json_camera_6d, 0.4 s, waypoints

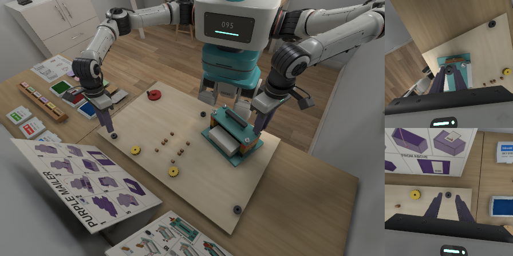R -360 -8 742, -9 70 71, -75 -51 42, 43. L 235 -2 611, 5 59 81, -79 52 -32, 24. Base. Camera 681, -5 -59 -81
{"right": {"position": [-0.360, -0.008, 0.742], "rotation": [-0.659, 0.491, -0.569, -0.747, -0.515, 0.421], "gripper": 0.043}, "left": {"position": [0.235, -0.002, 0.611], "rotation": [0.605, 0.626, -0.491, -0.794, 0.515, -0.322], "gripper": 0.024}, "base": [0.000, 0.000, 0.000]}

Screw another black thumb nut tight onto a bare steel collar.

{"right": {"position": [-0.356, 0.014, 0.771], "rotation": [-0.667, 0.484, -0.567, -0.741, -0.516, 0.431], "gripper": 0.043}, "left": {"position": [0.236, 0.001, 0.620], "rotation": [0.612, 0.622, -0.489, -0.789, 0.521, -0.326], "gripper": 0.000}, "base": [0.000, 0.000, 0.000]}
